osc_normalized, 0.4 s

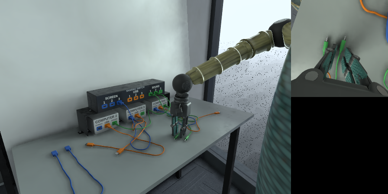R 629 -171 22, 0 3 -100, 91 42 1, 25. Camera 79 353 430, 81 -50 -30, -53 -85 -2

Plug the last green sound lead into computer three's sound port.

[-0.004, 0.000, -0.026, 0.000, 0.000, 0.000, 0.56]
